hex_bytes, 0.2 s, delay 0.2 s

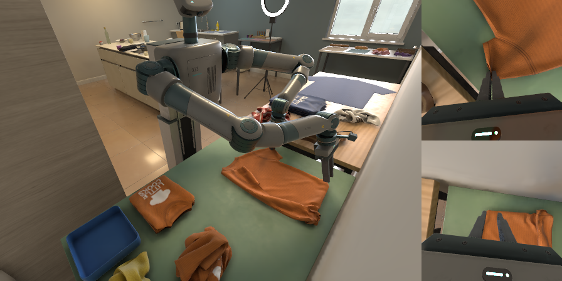R 486 625 597, 23 95 -21, -70 1 -72, 32. L 330 682 892, 0 100 0, -95 0 -31, 4. Base. Camera 699, -2 57 82, 100 4 0

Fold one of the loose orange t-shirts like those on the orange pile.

7B47638A97FF7F17F2C04800800800800800800F36800800800
